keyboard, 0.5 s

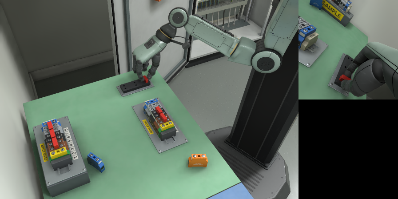R -14 755 860, -7 100 -3, -91 -8 -40, 1, tips 19 42 149, 21 71 150, 8 53 89, -13 48 79. Base. Camera 794, 0 72 70, 100 0 0

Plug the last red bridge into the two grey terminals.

> r14 s1 x1 thumb 1 10 -4 index 3 -12 -4 middle 0 0 -4 ring 0 0 -4
